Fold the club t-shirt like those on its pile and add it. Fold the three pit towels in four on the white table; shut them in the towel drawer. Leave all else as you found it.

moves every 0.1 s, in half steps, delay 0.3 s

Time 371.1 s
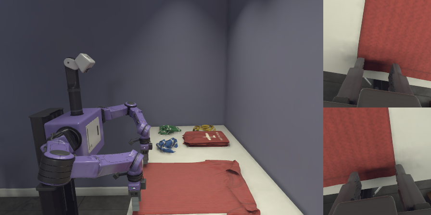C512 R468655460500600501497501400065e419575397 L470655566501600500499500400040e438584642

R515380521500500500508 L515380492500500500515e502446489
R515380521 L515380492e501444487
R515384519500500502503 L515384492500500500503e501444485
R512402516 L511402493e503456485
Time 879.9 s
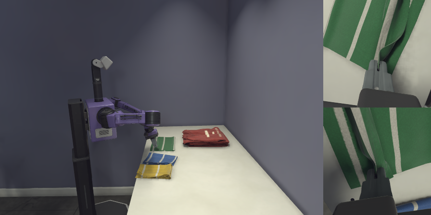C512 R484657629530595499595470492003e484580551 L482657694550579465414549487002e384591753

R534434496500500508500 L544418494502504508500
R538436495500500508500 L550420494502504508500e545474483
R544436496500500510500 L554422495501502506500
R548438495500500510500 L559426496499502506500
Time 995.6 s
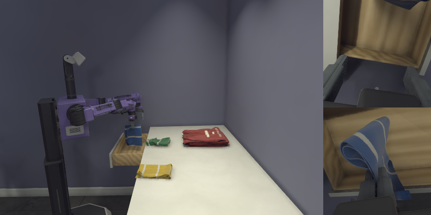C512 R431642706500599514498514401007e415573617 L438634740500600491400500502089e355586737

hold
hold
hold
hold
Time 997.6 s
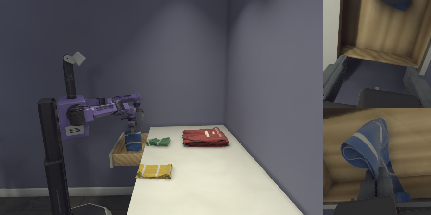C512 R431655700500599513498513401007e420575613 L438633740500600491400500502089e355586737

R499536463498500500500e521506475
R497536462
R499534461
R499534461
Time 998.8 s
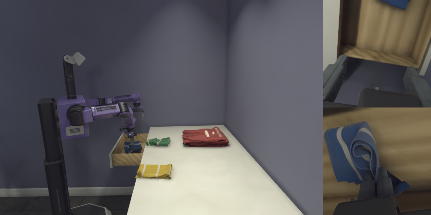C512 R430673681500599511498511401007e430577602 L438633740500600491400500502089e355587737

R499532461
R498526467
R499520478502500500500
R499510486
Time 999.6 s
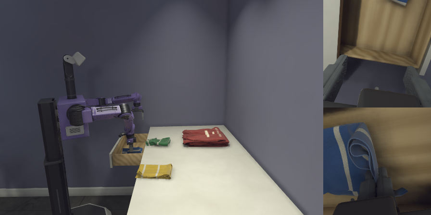C512 R430683671500599512498512401007e434578596 L438633740500600491400500502089e355587737

hold
hold
hold
hold
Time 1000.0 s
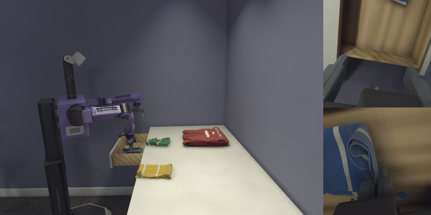C512 R430683670500599512498512401007e434578596 L438633740500600491400500502089e355587737

hold
hold
hold
hold
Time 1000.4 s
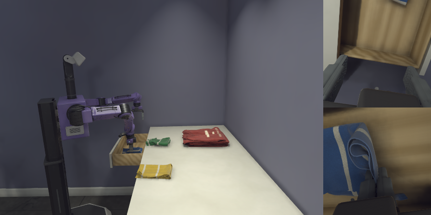C512 R430683670500599512498512401007e434578596 L438633740500600491400500502089e355587737

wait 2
R501504496502500500500
R500508490504500499500
R500514484506500501500
R499518480508500500500
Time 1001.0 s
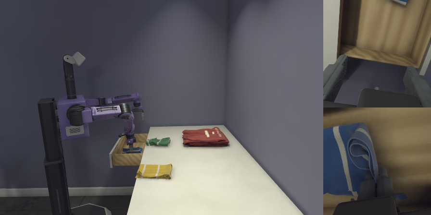C512 R430683670500599512498512401007e434578596 L438633740500600491400500502089e355587737

R501520477510502500500
R500520475512500499500
R500518475512500499500e514506472
R500518475513500501500
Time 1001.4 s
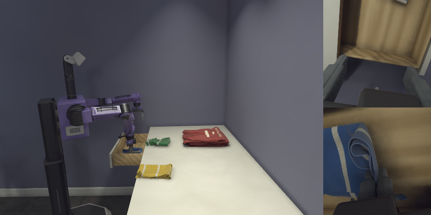C512 R430684669500599515498515401007e435578594 L438633740500600491400500502089e355587737

R498518476515500501500
R498518476516500500500
R497514480515500501500
R496508484511500502500
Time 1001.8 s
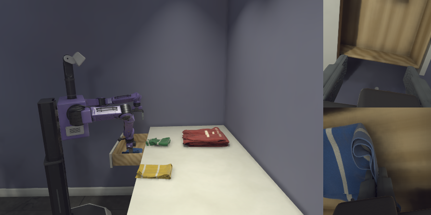C512 R430688665501598521498521402007e437579590 L438634740500600491400500502089e355587737

R498504490
hold
hold
hold
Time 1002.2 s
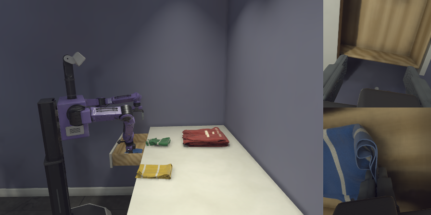C512 R430691661500595530498530405007e439579585 L438633740500600491400500502089e355587737

R501496498500500498517
R501492496500500498524
R500488492
R500486490498500500505
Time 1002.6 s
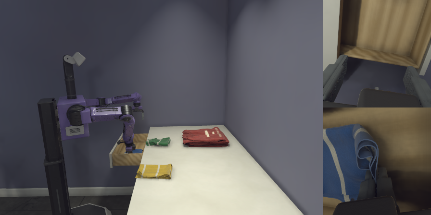C512 R430691660500595531498531405007e439579585 L438633740500600491400500502089e355587737

R502484489
R502482489498500500500
R499480488496500501500
R499476488496500501503
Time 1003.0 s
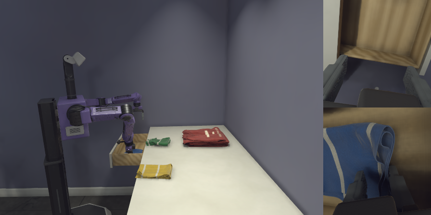C512 R430690659501595531498531405036e439577584 L438633740500600491400500502089e355587737

R499468488494500499500
R498462484494500499500
R500456484494500499500
R498454482494500501504e502468483
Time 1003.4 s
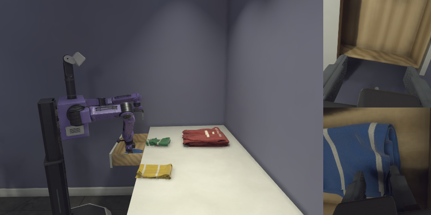C512 R430686657500596529498529404039e440574583 L438633740500600491400500502089e355587737

R498452484492500502500e502468481
R501452485492500500503e500468484
R499452486492500500500
R499452488492500500503
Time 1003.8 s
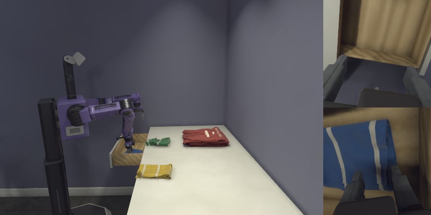C512 R430679654501597526498526403043e440568581 L438633740500600491400500502089e355587737

R499452488492500500500
R499454488
R500462490494500501500
R500472492
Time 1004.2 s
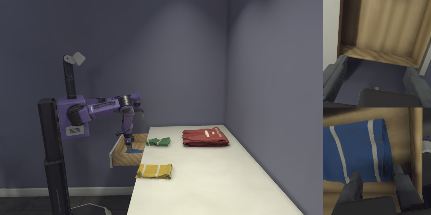C512 R430672652501598522498522402049e440562578 L438633740500600491400500502089e355587737

R499484494
R500492498
hold
hold
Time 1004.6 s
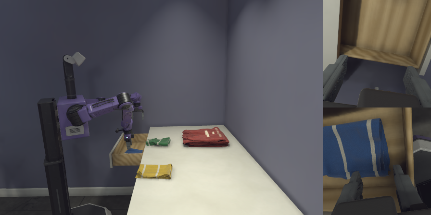C512 R430665650500598518498518402049e439557576 L438633740500600491400500502089e355587737

R503482495498492499503
R507464488496482499504e502490475
R520440471493470497500e504482448
R532426451491462498500
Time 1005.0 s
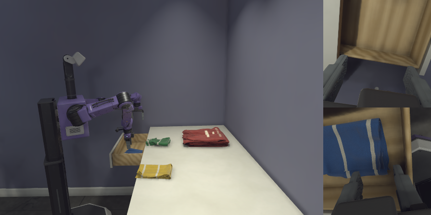C512 R430663650500598517498517402049e439556576 L438633740500600491400500502089e355587737

R543420430491458498500
R550422416489456498500e497478400
R551430412489454498500
R552440409491454498504
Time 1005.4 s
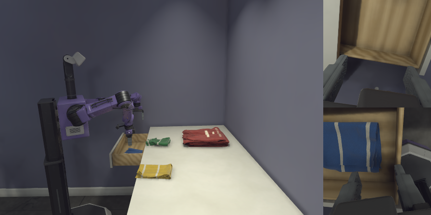C512 R432655646499599514512514402053e439554569 L438634740500600491400500502089e355587737

R555450405491454498500
R560456399493454497500e482506399
R563460393493456497500e478514398
R564464388495458497500e472518398
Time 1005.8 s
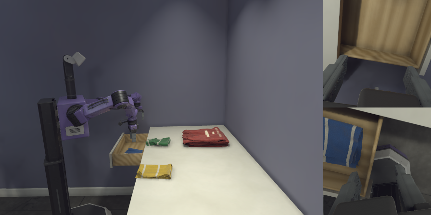C512 R442642630497600509540509409057e438550553 L438633740500600491400500502089e355587737

R565468386495460497500e467520403
R565470386495462497500e464522410
R567474383495460495503e464530416
R567476383493460496500
